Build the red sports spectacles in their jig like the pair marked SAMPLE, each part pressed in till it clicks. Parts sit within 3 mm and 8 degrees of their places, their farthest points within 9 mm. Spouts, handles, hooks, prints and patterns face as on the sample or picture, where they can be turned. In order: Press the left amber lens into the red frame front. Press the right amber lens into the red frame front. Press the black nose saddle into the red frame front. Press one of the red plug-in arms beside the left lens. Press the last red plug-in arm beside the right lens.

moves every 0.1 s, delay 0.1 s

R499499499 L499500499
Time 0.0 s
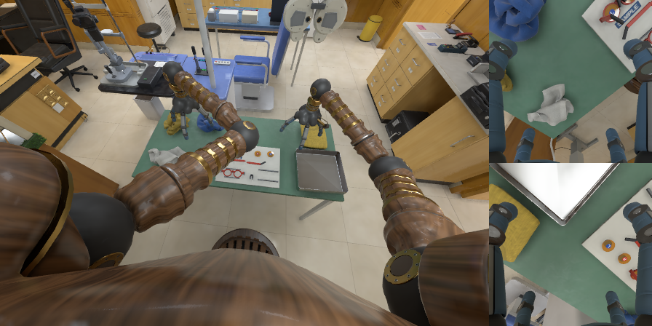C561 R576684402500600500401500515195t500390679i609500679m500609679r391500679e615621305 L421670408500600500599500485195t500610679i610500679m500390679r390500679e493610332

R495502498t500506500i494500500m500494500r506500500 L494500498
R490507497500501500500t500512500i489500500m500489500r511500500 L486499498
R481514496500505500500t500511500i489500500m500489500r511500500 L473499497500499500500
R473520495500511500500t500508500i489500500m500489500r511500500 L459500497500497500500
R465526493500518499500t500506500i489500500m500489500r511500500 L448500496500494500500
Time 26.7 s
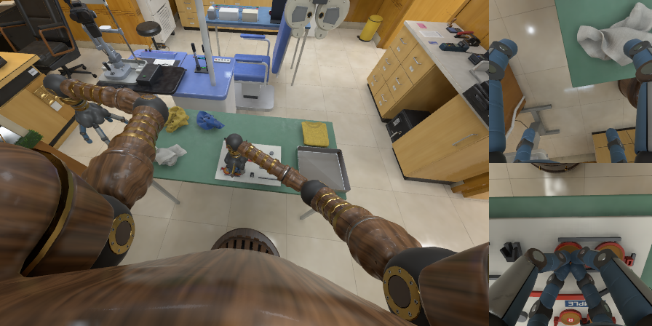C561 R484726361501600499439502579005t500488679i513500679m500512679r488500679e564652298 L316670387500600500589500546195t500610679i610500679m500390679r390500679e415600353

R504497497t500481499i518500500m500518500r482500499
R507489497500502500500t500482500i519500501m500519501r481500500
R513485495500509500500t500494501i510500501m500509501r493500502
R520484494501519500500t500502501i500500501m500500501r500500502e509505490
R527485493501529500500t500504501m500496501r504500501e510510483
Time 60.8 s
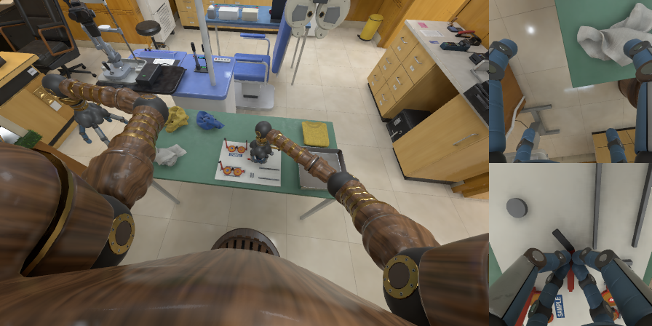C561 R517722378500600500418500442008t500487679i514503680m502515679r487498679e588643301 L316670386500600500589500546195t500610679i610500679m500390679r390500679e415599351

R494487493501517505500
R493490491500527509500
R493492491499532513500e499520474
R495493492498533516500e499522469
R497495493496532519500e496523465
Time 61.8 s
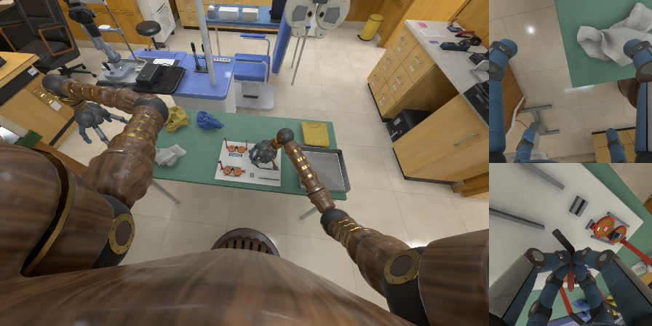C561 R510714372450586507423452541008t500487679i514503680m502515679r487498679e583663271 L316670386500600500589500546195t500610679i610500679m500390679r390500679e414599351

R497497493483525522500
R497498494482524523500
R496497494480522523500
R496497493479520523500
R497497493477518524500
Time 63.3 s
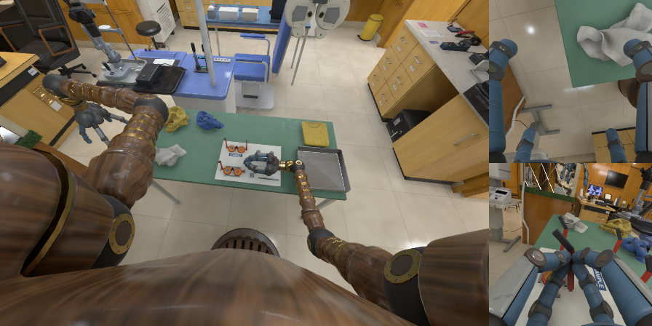C561 R500707363401506513514554583008t500487679i514503680m502515679r487498679e569670254 L316670386500600500589500546195t500610679i610500679m500390679r390500679e414600351

R492502491491501502500
R496501495497500501500
hold
hold
hold
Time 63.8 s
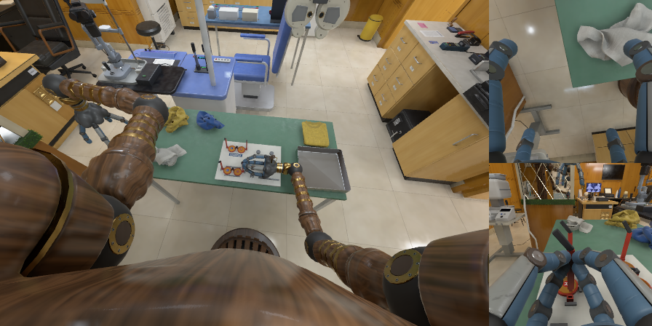C561 R496707360401504514512570570008t500487679i514503680m502515679r487498679e567671251 L316670386500600500589500546195t500610679i610500679m500390679r390500679e415600352

R501503498
R501506497
R501507497500500499500
R501507498
R501507499501500499500
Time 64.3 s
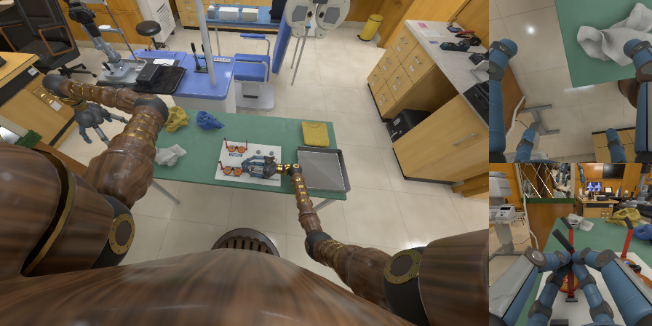C561 R496710360401504514513570570008t500487679i514503680m502515679r487498679e567671251 L316670386500600500589500546195t500610679i610500679m500390679r390500679e414600352

R501506499
hold
R501501499
hold
hold
Rr510503495
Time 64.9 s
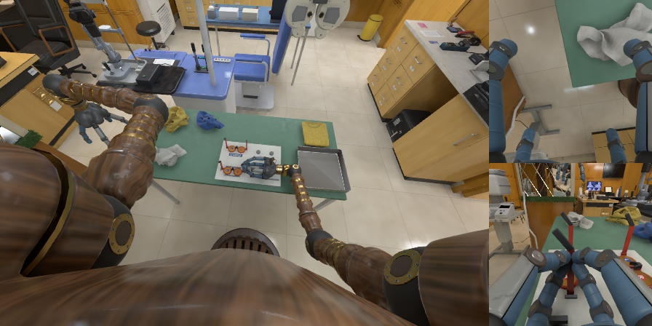C561 R496712360401504514513569571008t500487679i514502680m502514679r487497679e567671253 L316670386500600500589500546195t500610679i610500679m500390679r390500679e414600352

Rt500504497i493498495m498494496r506503496
Rt500499499i499498498m498499499r500503499
Rt500496500i503498499m498503500r495503500
Rt500496500i503498500m497504500
Ri503499500m498504500r495503500
R502499498r498502500
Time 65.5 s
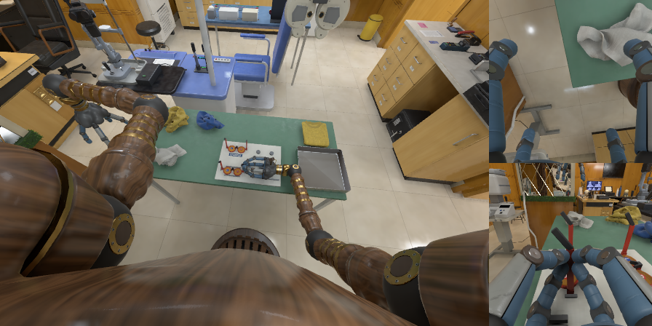C561 R496712360401505514513570571013t500483679i516500679m501516679r484499679e567671253 L316670386500600500589500546195t500610679i610500679m500390679r390500679e414600352

R505498498m500501500r499500500
R508498497
R510499497
R509499498
R506499498
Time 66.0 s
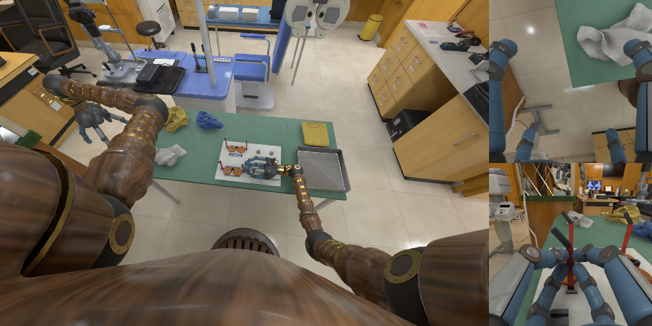C561 R499712359401505514513569571016t500482679i518500679m500518678r482500679e567671252 L316670386500600500589500546195t500610679i610500679m500390679r390500679e414600352

hold
hold
hold
R502491499500500499500t500505500i495500500m500496500r505500500
R504484498500500497500
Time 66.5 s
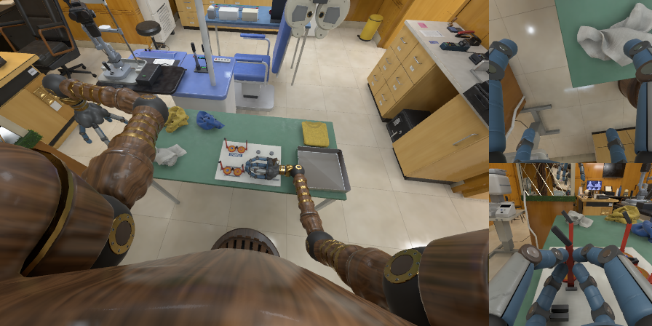C561 R500712359401505514513570571016t500482679i518500679m500518679r482500679e567671252 L316670386500600500589500546195t500610679i610500679m500390679r390500679e414600352

R502480498501499487500t500505500i495500500m500495500r505500500
R499479498503498477500t500505500i495500500m500495500r505500500
R499479498505497470500t500505500i495500500m500495500r505500500
R497481498508495466500t500505500i494500500m500495500r506500500
R495482499509492464500t500506499i493500499m500494499r507500499
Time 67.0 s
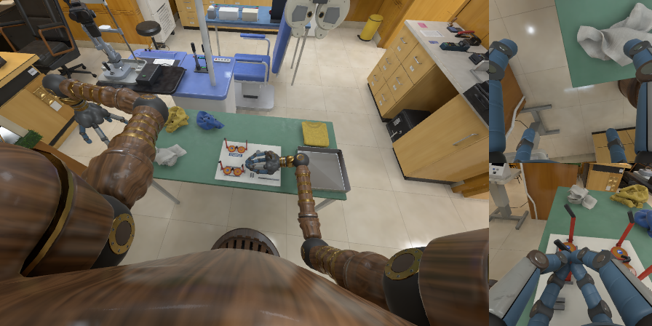C561 R501702359409541512535556575004t500489680i512500680m500513680r487500680e562672246 L316670386500600500589500546195t500610679i610500679m500390679r390500679e414600352

R494483499509490464500t500504498i494500497m500495498r506500497e518495525
R494484498508488464500t500507497i490499495m500491496r510500495
R493486497506486465500t500507496m500491495
R490487497504485467500
R490488497502485468500
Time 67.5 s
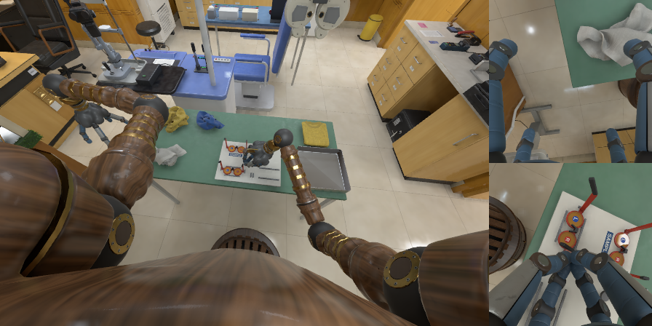C561 R498696358453588506541516590002t500490680i511501681m500512680r489501681e570669260 L316670386500600500589500546195t500610679i610500679m500390679r390500679e415600352

R489488496501484470500i491500495
R487487496499482473500r509500495e499464569
R487487496499484479500m501492496e493467558
R489492496499490489500t500506497e494478535
R493497495499495497500m500492496e498489515
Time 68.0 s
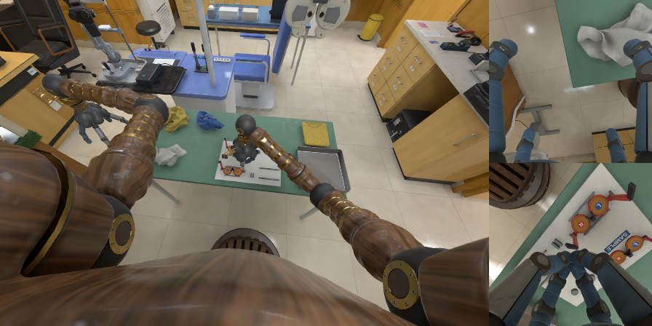C561 R493690356499600501516500599002t500490680i511501681m500512680r489501681e573653293 L316670386500600500589500546195t500610679i610500679m500390679r390500679e415599351

Ri492500496r508500496e500496506
hold
R501500499r508501496
Rt500505496i492501495
hold
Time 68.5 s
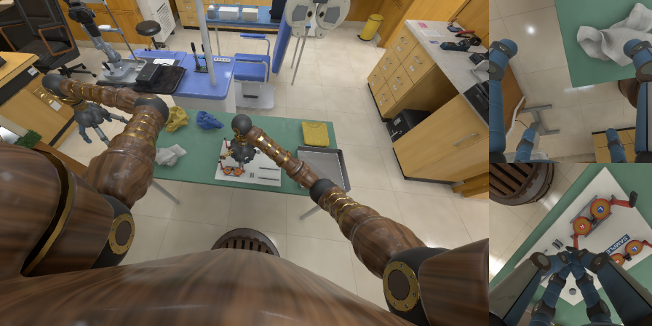C561 R492690355500600500514500599002t500490680i511501681m500512681r489501681e573650297 L316669386500600500589500546195t500610679i610500679m500390679r390500679e415599351

Rm500493496
R500504497t500505497i493501496r507501495e502498502
R499509496e504497502
R499511496e504497502
R501510497e505497502
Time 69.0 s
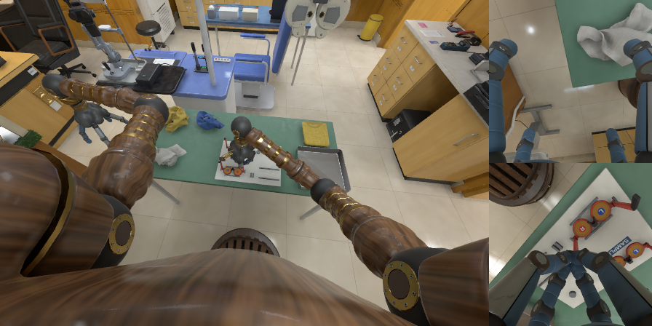C561 R491693355500600500514500599002t500490679i511501680m500512680r488501680e574650297 L316670386500600500589500546195t500610679i610500679m500390679r390500679e415600351

R501507499i493500496r507500496e504497503
R502503500
R503500501m499493496
R502500502m499494496
R502503501t500517490i476500484m500476484r525500484
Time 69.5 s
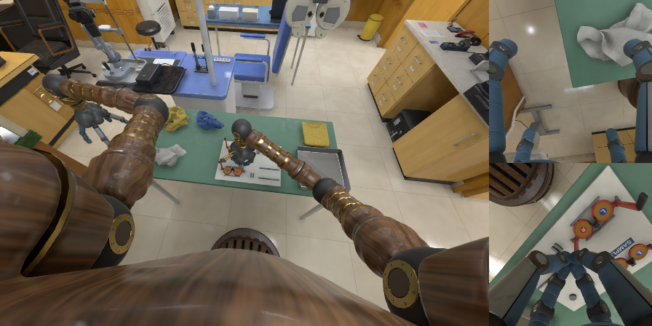C561 R492695355500600500514500599002t500490679i511501680m500512680r488501680e575650297 L316670386500600500589500546195t500610679i610500679m500390679r390500679e415600351

R501506499m500476485r525500485
R501509499t500512494i482500490m500482490r518500490
R501511499t500508496i488499494m500488494r512499494
R501513499t500507497i489499495m500490495r511499495
R501516500
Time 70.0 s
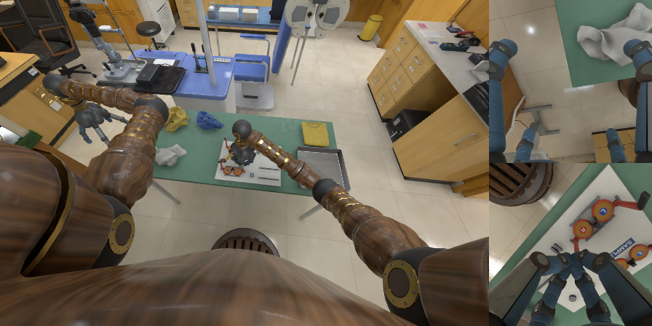C561 R492697356500600500513500599000t500492678i511502680m500509679r490502680e575650298 L316670386500600500589500546195t500610679i610500679m500390679r390500679e415600352

R501517500
Ri488498494m501490496r511498495
hold
Rm501490495
hold
R500517498
R500513498t500504499i492499497m500495498r506499497
R500505498t500501500i499500500m500499500r501500500
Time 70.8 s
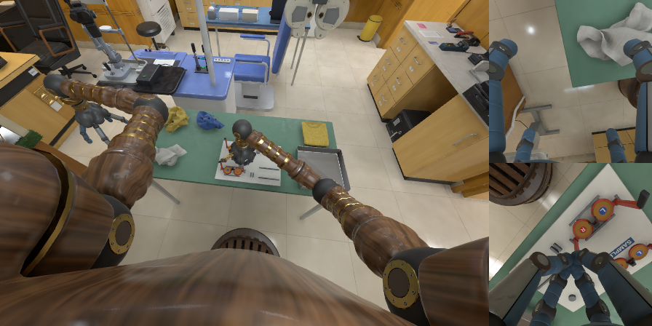C561 R492697357500600500513500599000t500493678i512501681m499510679r490502680e575650298 L316670387500600500589500546195t500610679i610500679m500390679r390500679e414600353

R500500499t500499500i501500500m500501500r499500500
Rt500497500i502500500r499499500
Rt500497500i502500499m500502499r498499499
R501501497t500496500i502500499m501503499r497499499
R501499497t500490500i506500498m501508499r492498498
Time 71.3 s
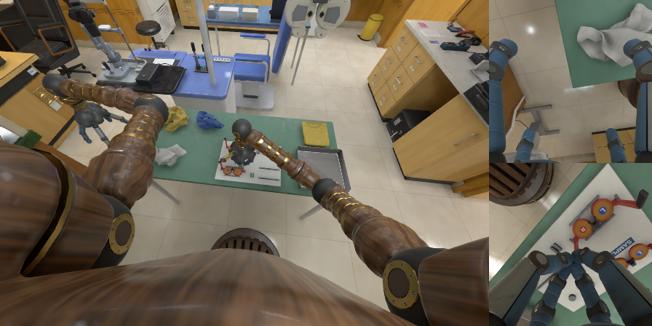C561 R492696356500600499514501599000t500491678i515501682m499511680r488502681e575650297 L316670386500600500589500546195t500610679i610500679m500390679r390500679e415599351

R500497498t500483500i509499498m501512500r488498499
R500493499t500482500i513499498m501516500r485498499e502494507
R501488499t500484500i516499499m501517500r483499500e505491510
R502485499t500485501i517500500m500518500r483500500e506488513
R502483499t500484501i518500501m499518501r482500501e509484517
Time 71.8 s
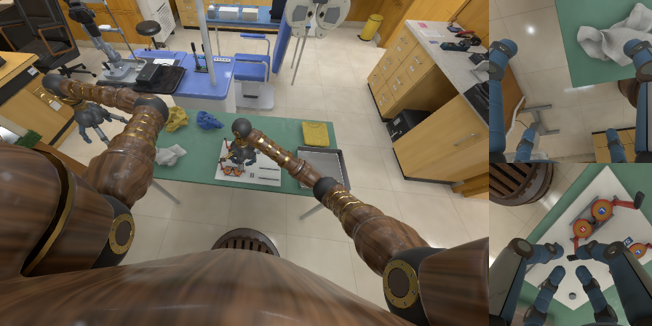C561 R492694355500600500514500599038t500470678i527500678m501528678r472500678e576648299 L316670386500600500589500546195t500610679i610500679m500390679r390500679e415599351

R509481498t500485501i517500501m499517501r483500501e518479519
R523476496t500490500i512500500e533473518
R537475494m500506500r494500500e547467515
R548479493e557462511
R552483492e559458507
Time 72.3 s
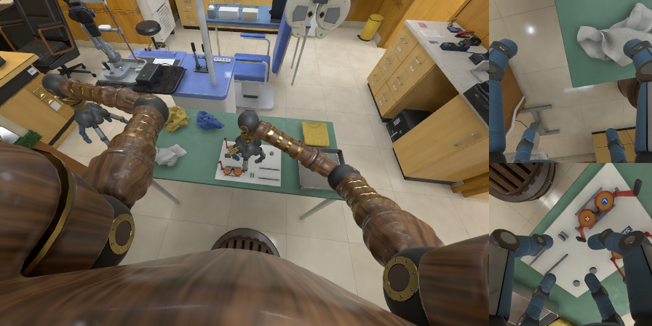C561 R498684354500600501514499599078t500451679i548500679m500548679r451500679e591636307 L316670386500600500589500546195t500610679i610500679m500390679r390500679e415599351

R550485493e555455504
R541488494e541467498
R529491495e526480496
R516495496e515486499
R507497498e506491502
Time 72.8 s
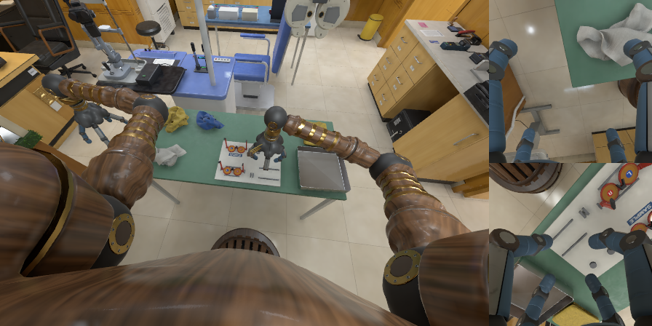C561 R523675351500600500513500599080t500450679i550500679m500550679r450500679e616618307 L316670386500600500589500546195t500610679i610500679m500390679r390500679e414599351

R502499499
R501500499
hold
hold
hold
